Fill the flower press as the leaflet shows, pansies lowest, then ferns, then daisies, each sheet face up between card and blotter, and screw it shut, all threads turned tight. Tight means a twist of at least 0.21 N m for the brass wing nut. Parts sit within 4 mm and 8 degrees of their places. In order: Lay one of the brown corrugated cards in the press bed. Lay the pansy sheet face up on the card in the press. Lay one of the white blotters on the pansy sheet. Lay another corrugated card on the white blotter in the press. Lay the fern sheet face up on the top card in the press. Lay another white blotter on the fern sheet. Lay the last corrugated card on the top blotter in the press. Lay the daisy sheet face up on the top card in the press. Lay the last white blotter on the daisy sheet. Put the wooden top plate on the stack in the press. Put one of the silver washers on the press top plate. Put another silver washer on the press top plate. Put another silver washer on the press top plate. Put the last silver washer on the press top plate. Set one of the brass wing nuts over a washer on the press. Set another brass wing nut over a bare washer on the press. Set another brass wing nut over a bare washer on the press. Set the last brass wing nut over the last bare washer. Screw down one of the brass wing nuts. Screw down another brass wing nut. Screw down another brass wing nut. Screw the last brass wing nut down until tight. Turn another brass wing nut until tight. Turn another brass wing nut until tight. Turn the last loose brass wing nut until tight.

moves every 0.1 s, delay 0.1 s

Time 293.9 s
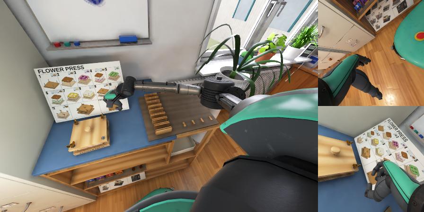C546 R444615360490599508412487545015t517526607i518568607m506543574r490541566l479539559e554562328 L418728186502592462552466422096t515512623i521394624m504394625r487393622l472396602e426593166 E467543

R543504523499520500500
R544504522499519499500
R544504522498519499500
R543504522498520500500
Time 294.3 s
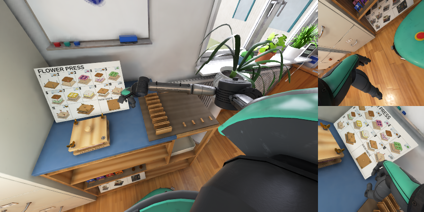C546 R462617369492599508428489568015t517526607i518568607m506543574r490541566l479539560e566561327 L418728186502592461552466422096t515512623i521394624m504394625r487393622l472396602e426593166 E467543

R543505523499520500500
R543504523499520499500e519493495
R543504522499519499500
R543503523499519500500
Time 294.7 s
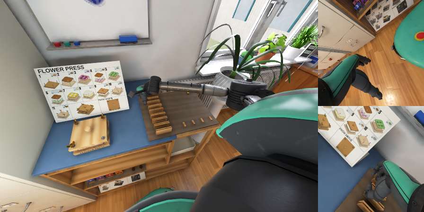C546 R479619378494600508450491586015t517526607i518568607m506543574r490541566l479539560e574559324 L418728186502592462552466422096t515512623i521394624m504394625r487393622l472396602e426593166 E467543

R544504522499520500500
R544503523499520500500
R543504522499520500500
R544504523498520500500
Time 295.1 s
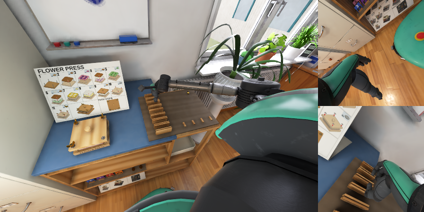C546 R497620387496600507475492597015t517526607i518568607m506543574r490541566l479539560e581557322 L418728186502592461552466422096t515512623i521394624m504394625r487393622l472396602e426593166 E467543

R543504522498520499500
R544504523499520499500e505494499
R543503522499519500500
R543503523499519500500
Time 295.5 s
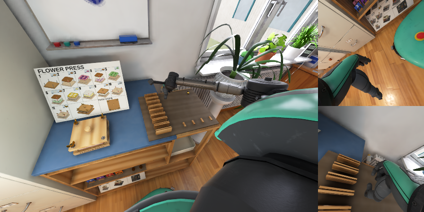C546 R515622396498600505503495600015t517526607i518568607m506543574r490541566l479539560e584556320 L418728186502592461552466422096t515512623i521394624m504394625r487393622l472396602e426593166 E467543

R543504522499520500500
R543504522499520499500
R543504522499520500500
R543504522499520500500
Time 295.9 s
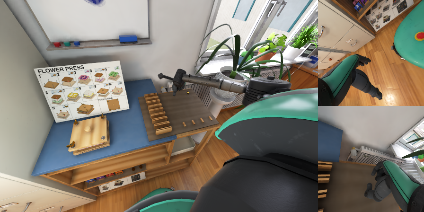C546 R533624406499600504530497595015t517526607i518568607m506543574r490541566l479539560e584555320 L418728186502592461552466422096t515512623i521394624m504394625r487393622l472396602e426593166 E467543

R544504522499519500500
R543504522499519499500
R544506522499520499500
R538511519499518500500
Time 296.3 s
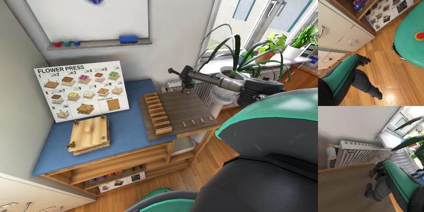C546 R551626415499600502555499583015t517526607i518568607m506543574r490541566l479539560e581557322 L418728186502592461552466422096t515512623i521394624m504394625r487393622l472396602e426593166 E467543

R526520514499512500500
R514524507500506499500
R505516502
R501505500501501499500e496499502
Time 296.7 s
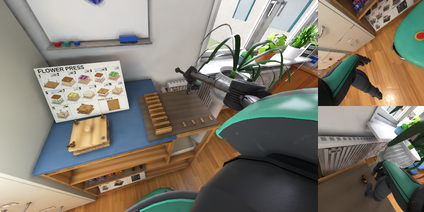C546 R562633421499600500570501572015t517526607i518568607m506543574r490541566l479539560e571560325 L418728186502592461552466422096t515512623i521394624m504394625r487393622l472396602e426593166 E467543

R499500500
hold
hold
hold
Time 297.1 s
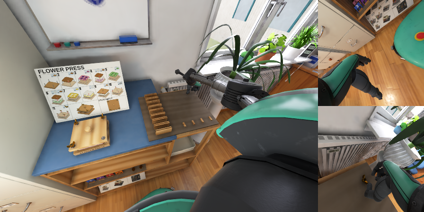C546 R562634421500600501570500571015t517526607i518568607m506543574r490541566l479539560e570560325 L418728186502592462552466422096t515512623i521394624m504394625r487393622l472396602e426593166 E467543

R500500500
R499502501
R497504502
R496504503
R496504502
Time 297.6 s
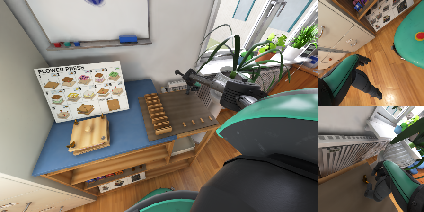C546 R562635422500600501570500571015t517526607i518568607m506543574r490541566l479539560e569561325 L418728186502592462552466422096t515512623i521394624m504394625r487393622l472396602e426593166 E467543

R496504502499499500500
R497504502
R497505502
R498505501
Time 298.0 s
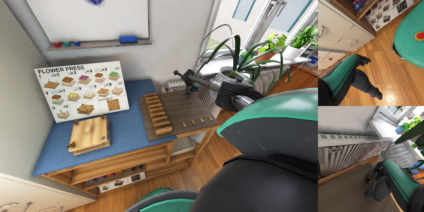C546 R560637423500600500570500572015t517526607i518568607m506543574r490541566l479539560e565562326 L418728186502592461552466422096t515512623i521394624m504394625r487393622l472396602e426593166 E467543

R499505501
R499505500
R500505500
R500505500
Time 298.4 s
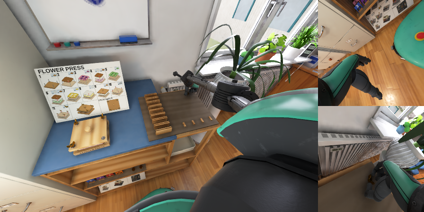C546 R560639423500600500570500572015t517526607i518568607m506543574r490541566l479539560e563563326 L418728186502592461552466422096t515512623i521394624m504394625r487393622l472396602e426593166 E467543

R500505500
R500505500
R500505500
R500499500
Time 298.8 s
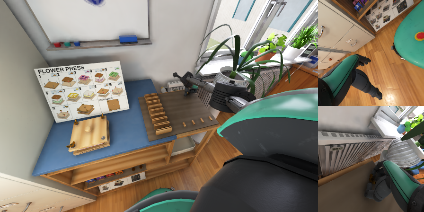C546 R560641423500600500570500572015t517526606i518567607m506543574r490541566l479539560e561564327 L418728186502592462552466422096t515512623i521394624m504394625r487393622l472396602e426593166 E467543

hold
hold
hold
hold
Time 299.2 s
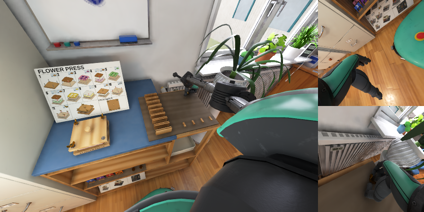C546 R560641423500600500570500572015t517526607i518567607m506543574r490541566l479539560e561563326 L418728186502592461552466422096t515512623i521394624m504394625r487393622l472396602e426593166 E467543

hold
R501500500t500505500i500496501
hold
R501500499500501501500i500495500
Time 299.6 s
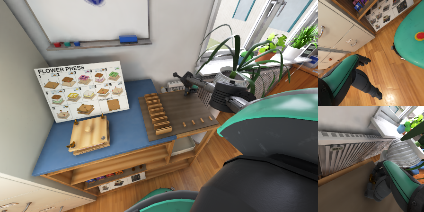C546 R560641423500600500570500572012t517528607i518566608m506543574r490541566l479539560e561563326 L418728186502592461552466422096t515512623i521394624m504394625r487393622l472396602e426593166 E467543

Rt500502500i500495500
R500500500500500500500i501495500
R500500500t500502500i501495500
Rt500503500i501495500
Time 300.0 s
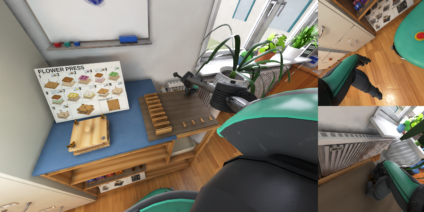C546 R560641423500600500570500571005t517532607i518560608m506543574r490541566l479539560e562563326 L418728186502592461552466422096t515512623i521394624m504394625r487393622l472396602e426593166 E467543

Rt500503500i500495500
Rt500501499i500498499
Rt501504497i501495497m500500498r500500498l500500498
Rt502508495i502492495m500500497r500500497
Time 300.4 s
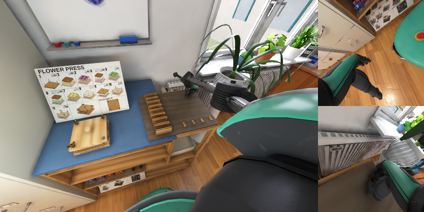C546 R560641423500600500570500571003t517533607i518558608m506543574r490541566l479539560e562563326 L418728186502592462552466422096t515512623i521394624m504394625r487393622l472396602e426593166 E467543

Rm500500497l501500497
Rt501509496i501491496m500500497r500500497
R500498500m500500497r500500497l501501497
R500494500m500500497
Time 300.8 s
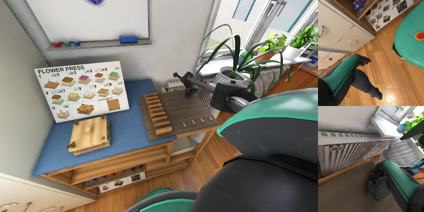C546 R560641423500600500570500571002t518534606i518557608m507543570r490541562l479539556e562564326 L418728186502592462552466422096t515512623i521394624m504394625r487393622l472396602e426593166 E467543

R500485500i502491495m500500497r499500497l500500498
R498474499m500500497l500500498
R490469492501497500500m500500497r500501497l500500498
R475472480500491500500
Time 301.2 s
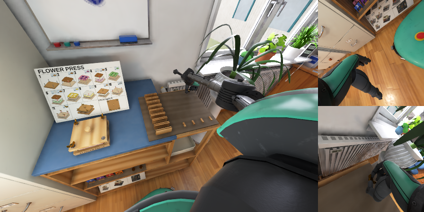C546 R559633423500600500570500571002t517534606i519557608m507544566r490540559l479540553e566561326 L418728186502592461552466422096t515512623i521394624m504394625r487393622l472396602e426593166 E467543

R463480469500487500500m500501498r500501498l500501498
R457488464499485501500
R455493462499485501500
R454495462499485500500m500501499r500501499l500501499e513493495
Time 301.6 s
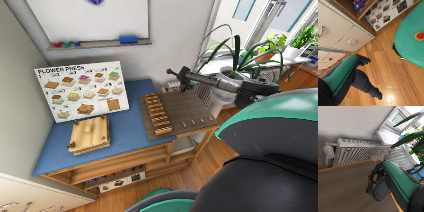C546 R545626410500600501556500583002t517534606i519557608m507544564r490541557l479541551e580558322 L418728186502592462552466422096t515512623i521394624m504394625r487393622l472396602e426593166 E467543

R454495463499485500500
R454495463499484500500
R454495462499484500500
R454494462499484500500
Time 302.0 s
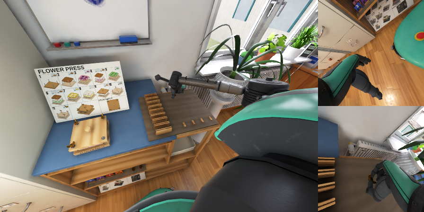C546 R526624395500600501537499593003t517534606i519557608m507545563r490542556l478542551e584556320 L418728186502592461552466422096t515512623i521394624m504394625r487393622l472396602e426593166 E467543

R454495462499485501500
R454495462499485501500
R454495462499485500500e491504504
R455494463500485500500e487505505
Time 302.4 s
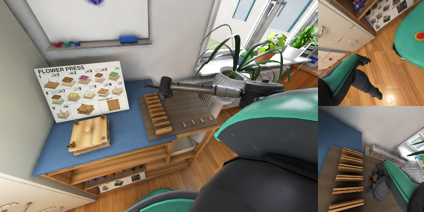C546 R508622379500600500517500599003t517534606i519557608m507545563r490542556l478542551e583558320 L418728186502592461552466422096t515512623i521394624m504394625r487393622l472396602e426593166 E467543

R454494463500485500500e485507506
R455495462499485500500e482509506
R455495462499484500500e479510506
R454494462500484501500e477510505
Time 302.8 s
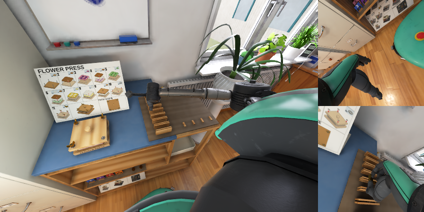C546 R490619363500600500495500600003t517534606i519557608m507545563r490542556l478542551e576560323 L418728186502592461552466422096t515512623i521394624m504394625r487393622l472396602e426593166 E467543

R454494462500485501500e474510505
R455494462500485500500e471510505
R455494462499485500500e469509505
R455495462499485500500
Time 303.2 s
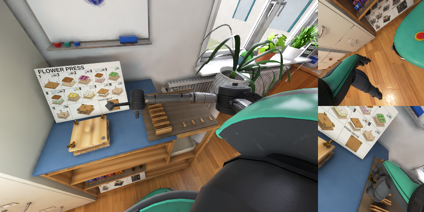C546 R471617348500600501474499596003t517534606i519557608m507545563r490542556l478542551e566565325 L418728186502592462552466422096t515512623i521394624m504394625r487393622l472396602e426593166 E467543

R455494463500485500500
R455494462500485500500
R455495462500485501500e462505499
R455496462500485501500e461503498
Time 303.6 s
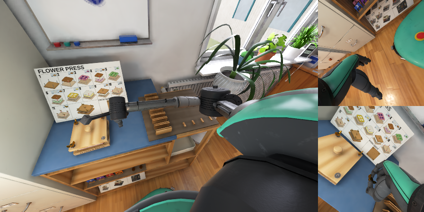C546 R453615332500600500454500589003t517534606i519557608m507545563r490542556l478542551e551568326 L418728186502592461552466422096t515512623i521394624m504394625r487393622l472396602e426593166 E467543

R462504468500487500500
R474517478499491500500
R487521489499495501500
R496513496500498501500
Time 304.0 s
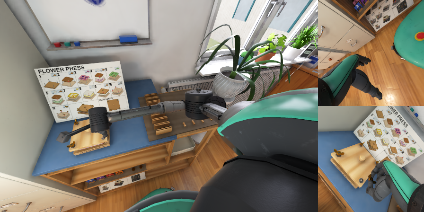C546 R439618321500600500440500580003t517534606i519557608m507545563r490542556l478542551e538571324 L418728186502592462552466422096t515512623i521394624m504394625r487393622l472396602e427593166 E467543

hold
hold
hold
hold
R500500500
